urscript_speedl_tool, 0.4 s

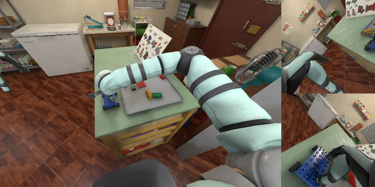R -150 408 347, 0 100 0, -31 0 95, 54, tips 13 5 104, 18 71 105, 3 72 105. L -384 205 233, 0 100 0, 28 0 -96, 81, tips 13 10 103, 18 -89 104, 3 -89 105. Base. Head -17 41. Camera 481, 3 74 67, 100 -4 0

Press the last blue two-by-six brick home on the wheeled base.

speedl(in_tool([-0.001, 0.001, 0.022, 0.02, 0.01, 0.00]), a=5) # right
rq_move(88) # right
set_thumb([0.000, 0.000, 0.000]) # right
set_index([0.000, 0.000, 0.000]) # right
set_middle([0.000, 0.000, 0.000]) # right
speedl(in_tool([0.000, 0.000, 0.000, 0.00, 0.00, 0.00]), a=5) # left
rq_move(0) # left
set_thumb([0.000, 0.000, 0.000]) # left
set_index([0.000, 0.000, 0.000]) # left
set_middle([0.000, 0.000, 0.000]) # left
set_base([0.000, 0.000, 0.000])
set_head([0.00, 0.00])
